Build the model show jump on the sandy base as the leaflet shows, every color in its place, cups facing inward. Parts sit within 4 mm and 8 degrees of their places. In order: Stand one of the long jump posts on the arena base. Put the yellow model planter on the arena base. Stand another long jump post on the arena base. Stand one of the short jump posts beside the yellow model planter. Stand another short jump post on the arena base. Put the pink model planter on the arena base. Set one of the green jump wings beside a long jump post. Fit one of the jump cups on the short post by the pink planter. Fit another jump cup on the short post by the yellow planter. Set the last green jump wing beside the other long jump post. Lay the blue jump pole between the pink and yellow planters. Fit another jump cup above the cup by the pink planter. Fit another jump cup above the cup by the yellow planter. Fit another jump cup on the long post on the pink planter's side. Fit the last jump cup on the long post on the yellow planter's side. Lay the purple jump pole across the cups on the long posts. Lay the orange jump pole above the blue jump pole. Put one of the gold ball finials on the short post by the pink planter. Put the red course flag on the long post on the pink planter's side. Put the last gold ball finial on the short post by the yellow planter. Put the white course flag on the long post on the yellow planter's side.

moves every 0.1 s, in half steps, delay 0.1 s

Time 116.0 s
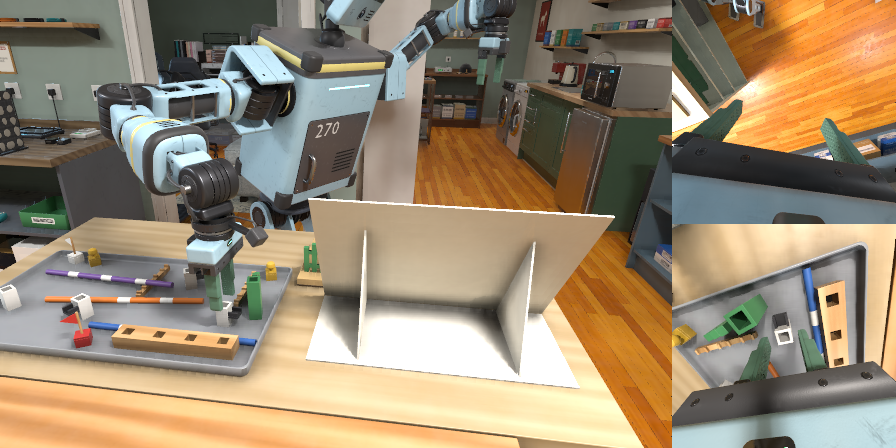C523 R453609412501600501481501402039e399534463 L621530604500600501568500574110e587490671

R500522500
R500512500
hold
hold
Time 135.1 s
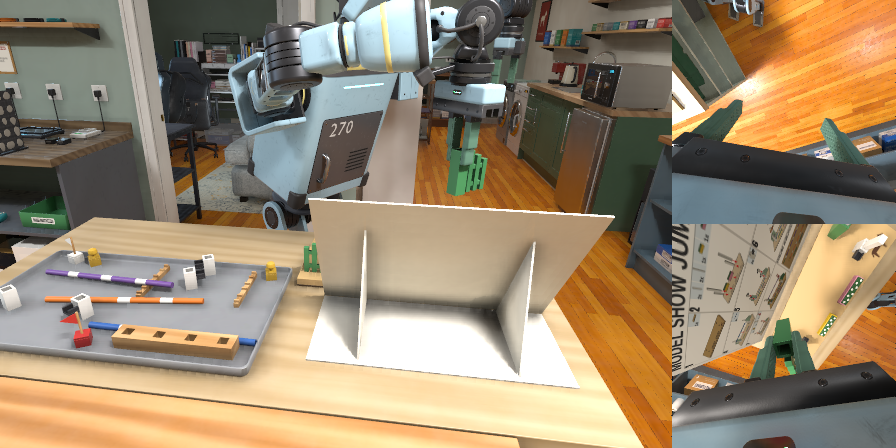C523 R557550433499600500454500589022e482508452 L631530601500600501568500573110e598489669

R586524521501558498500
R590522520500554500500e593506548
R588524519500548500500
R579524516498540499500
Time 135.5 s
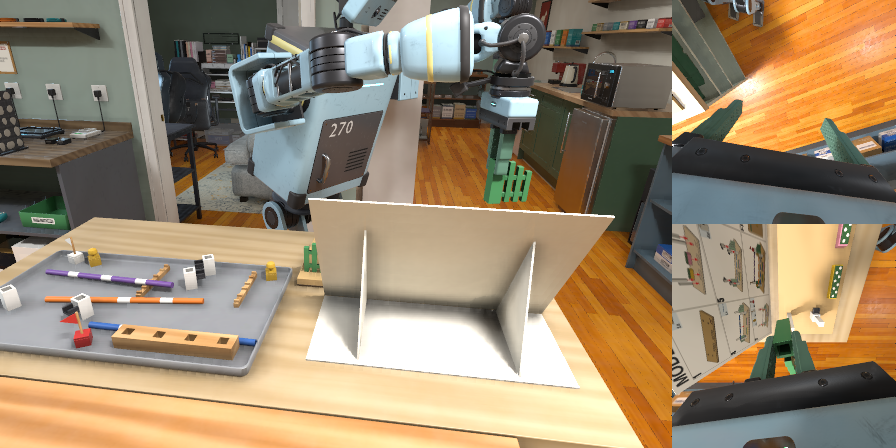C523 R576555437499600501494499600022e501510460 L631530601500600501568500573110e598489669

R565526514498530499500
R537530508498516499500
R514534503
R501524498
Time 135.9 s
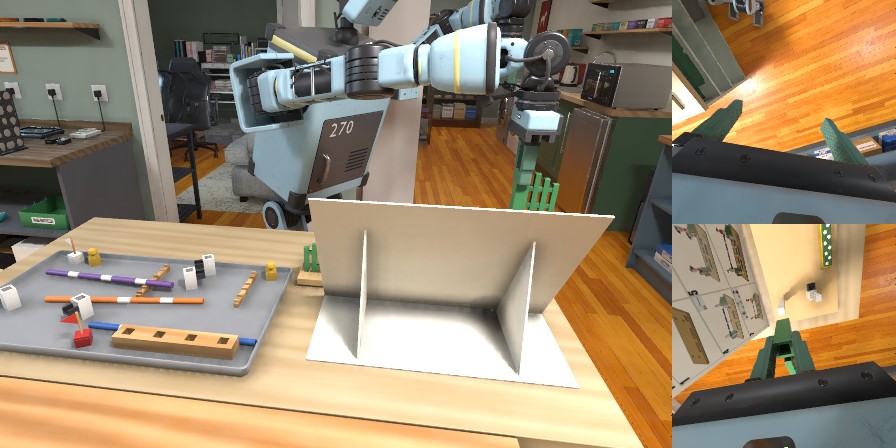C523 R587561440500600500513500599022e517515471 L631530601500600501568500573110e598489669

R501512498
hold
hold
hold
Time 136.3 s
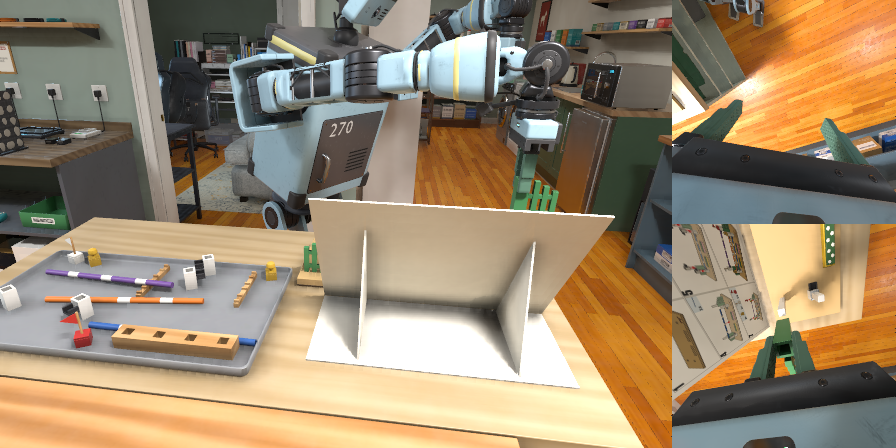C523 R587564440500600500512500599022e517517471 L631530601500600501568500573110e598489669

hold
hold
R491500501
R485502501
R481508500
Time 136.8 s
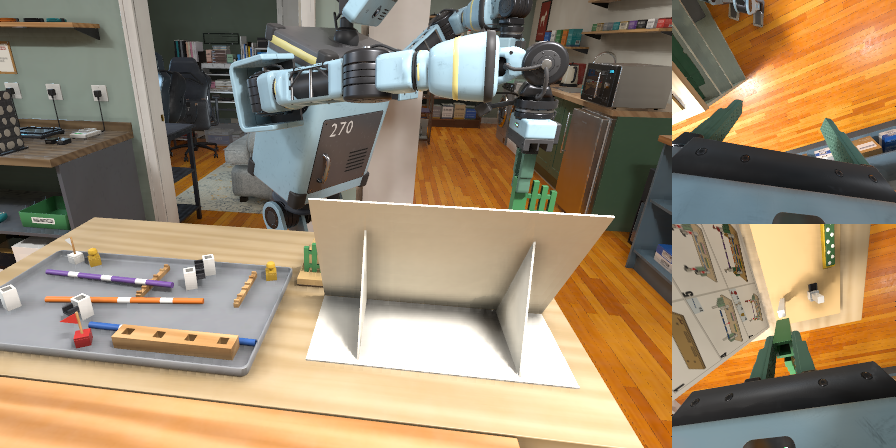C523 R586564440500600500512500599022e516517470 L631530601500600501568500573110e598489669

R480514502502500501500
R487516502
R493514502
R497516501
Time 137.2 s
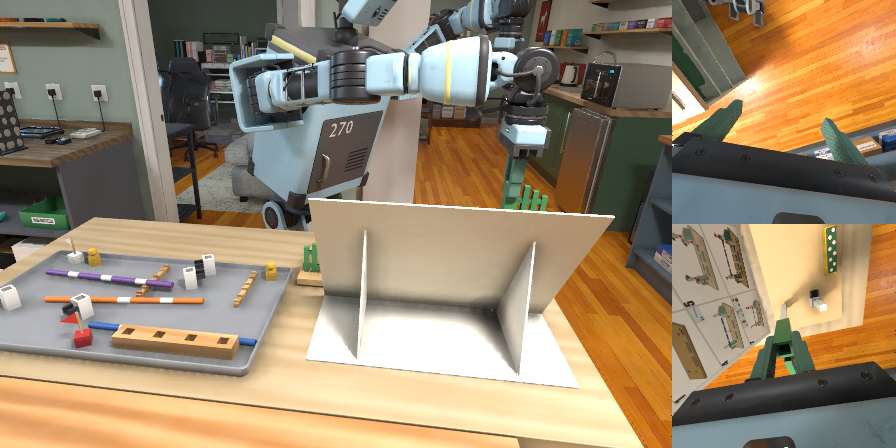C523 R583566440500600500512500599022e510517465 L631530601500600501568500573110e598489669

R500518500
R500512500
R500504500
hold
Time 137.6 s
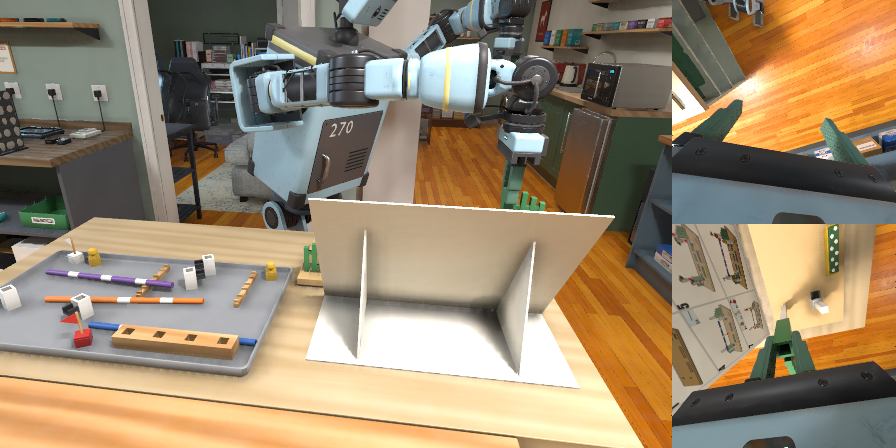C523 R583569440500600500512500599022e510519464 L631530601500600501568500573110e598489669

hold
R500516500
R500536500e497510497
R500554500
R500562500
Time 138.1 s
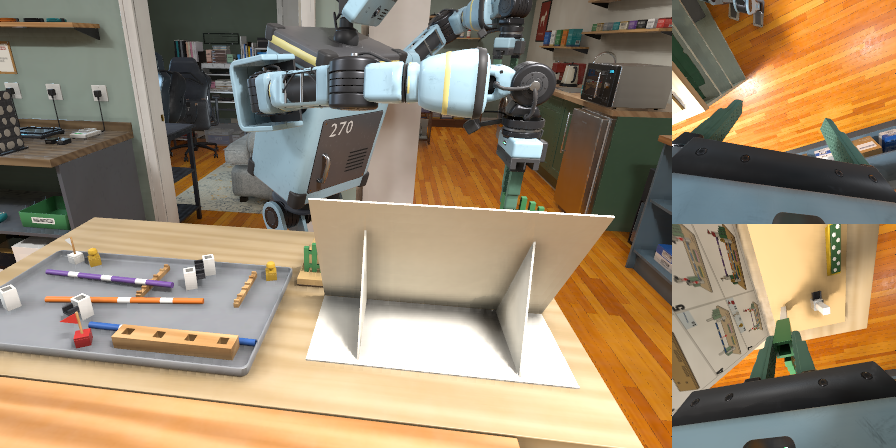C523 R583572440500600500512500599022e509520463 L631530601500600501568500573110e598489669

R500570500
R501568498
R500570500
R498568499
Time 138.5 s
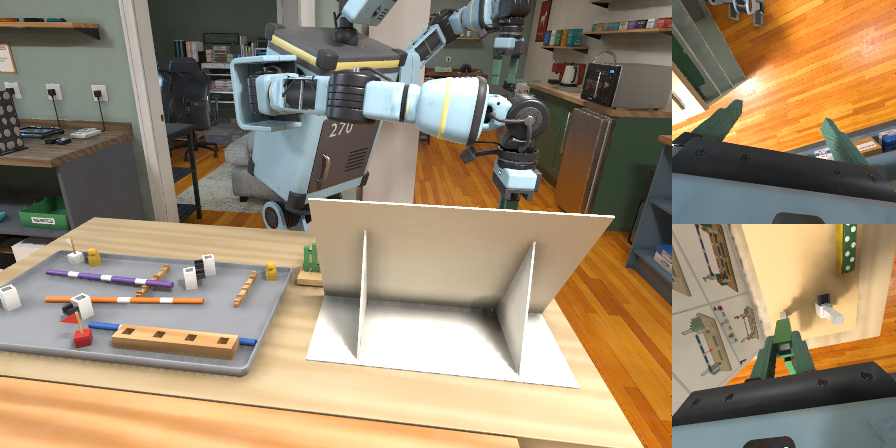C523 R583587440500600501512499599022e509527462 L631530601500600501568500573110e598489669

R500556500
R500544500e504516501
R500526500
R500510500
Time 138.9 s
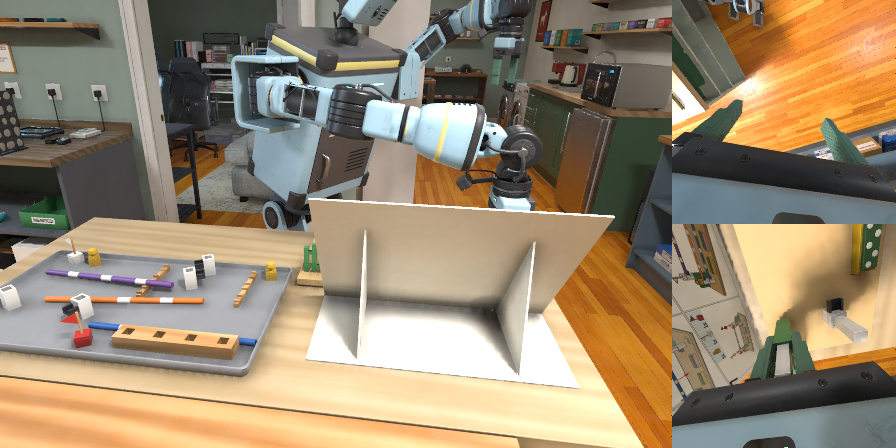C523 R583600440499600501512499599022e510533463 L631530601500600501568500573110e598489669

R500502500
hold
hold
R500502500500500500517
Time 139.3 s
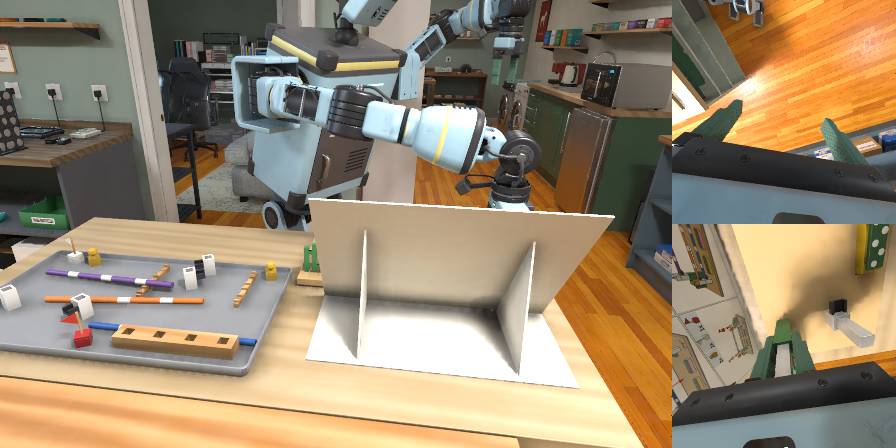C523 R583601440500600501512500599022e510534463 L631530601500600500568500573110e598489669

hold
hold
hold
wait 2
R500482500
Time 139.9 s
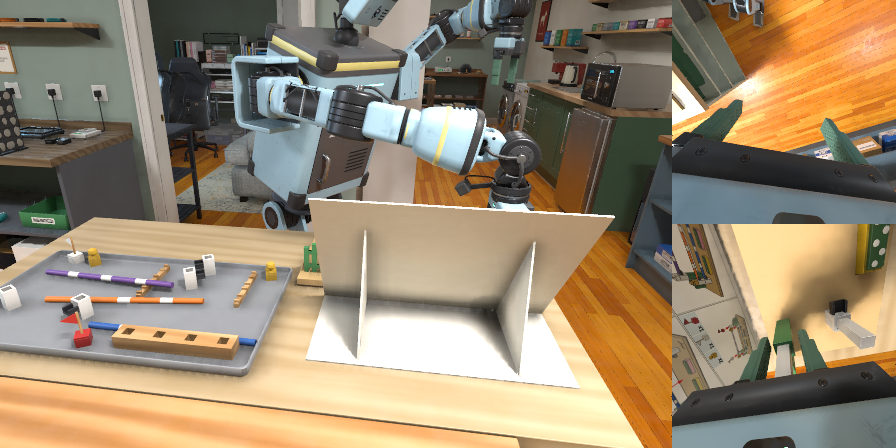C523 R583601440500600501512500599039e510534463 L631530601500600501568500573110e598489669

R500460500
R500430500
R499412502
R497412501
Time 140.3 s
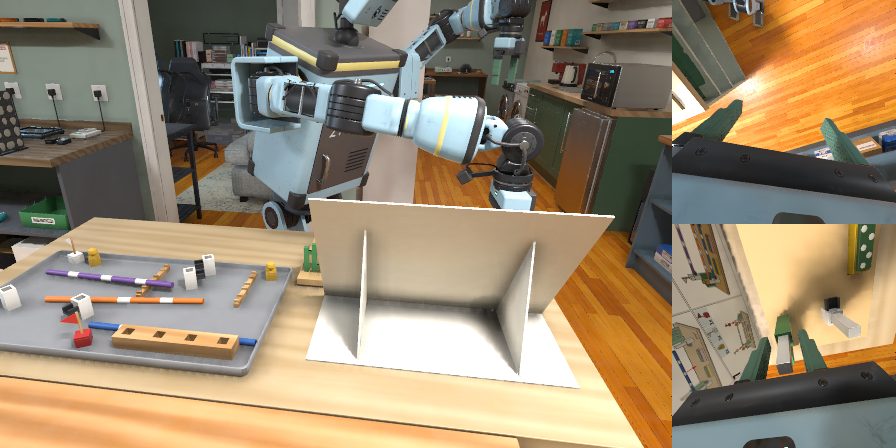C523 R583593440500600500512500599039e509530462 L631530601500600501568500573110e598489669

R489428501e489458496
R462448500
R430462500500500500489
R398478497
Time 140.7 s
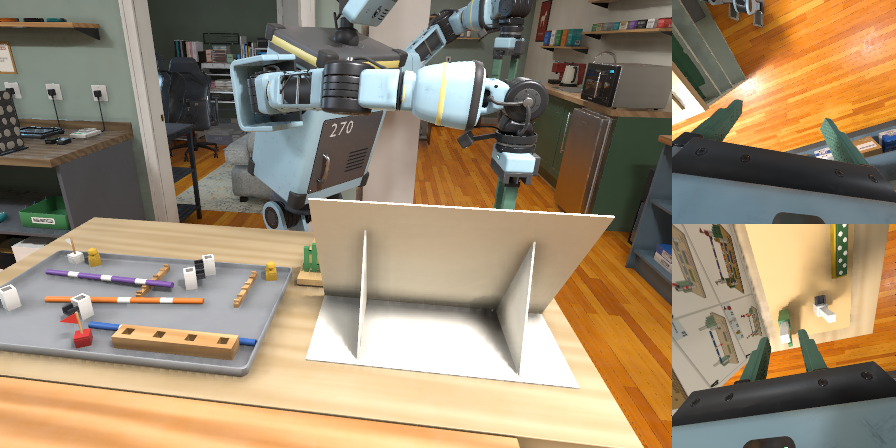C523 R579577441500600500512500599039e504521460 L631530601500600500568500573110e598489669

R379484497
R370486496e364484460
R368488496e370486473
R367490493
